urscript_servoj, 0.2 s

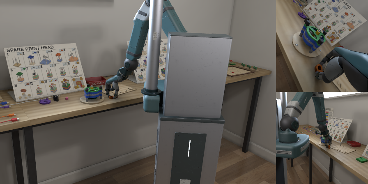R joints -58 29 136 -23 0, 280 382 14, 0 1 -100, 53 85 1, 13, tips 14 26 123, 16 65 124, 7 45 63. Torso joints 610. Base. Camera -1191 221 558, 94 1 -33, 2 -100 4
servoj([-1.0142, 0.5003, 2.3765, -0.3940, 0.0063])
rq_move(220)
set_thumb([0.014, 0.026, 0.123])
set_index([0.016, 0.065, 0.124])
set_middle([0.007, 0.045, 0.063])
set_torso([0.610])
set_base([0.000, 0.000, 0.0000])

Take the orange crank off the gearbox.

servoj([-1.0133, 0.5052, 2.3797, -0.3962, 0.0036])
rq_move(213)
set_thumb([0.014, 0.025, 0.123])
set_index([0.016, 0.066, 0.125])
set_middle([0.007, 0.044, 0.063])
set_base([0.000, 0.000, -0.0003])
